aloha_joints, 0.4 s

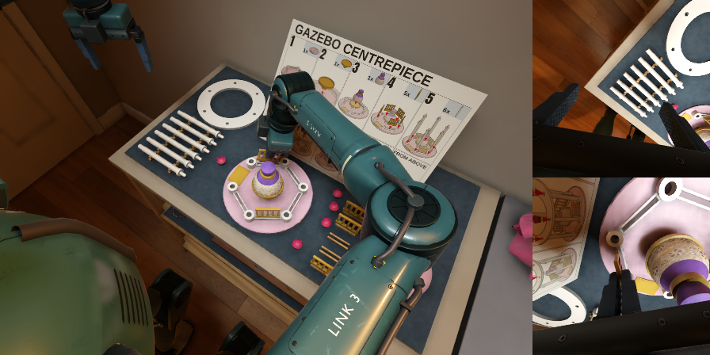R joints 90 11 -101 71 -79 70 113, 521 21 84, -2 21 -98, -82 -56 -10, 4. L joints 102 68 -89 100 -83 101 -117, 439 364 229, 0 -1 -100, 50 -86 1, 110. Torso joints 370. Base. Camera 168 -213 647, 43 30 -85, 57 -82 0
[1.784, 1.186, -1.548, 1.751, -1.447, 1.766, -2.035, 1.00, 1.571, 0.185, -1.768, 1.233, -1.374, 1.216, 1.971, 0.03, 0.370, 0.000, 0.000, 0.000]

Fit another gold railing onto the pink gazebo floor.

[1.783, 1.185, -1.548, 1.749, -1.447, 1.766, -2.036, 1.00, 1.559, 0.191, -1.772, 1.240, -1.381, 1.200, 1.971, 0.00, 0.370, 0.000, 0.000, 0.000]
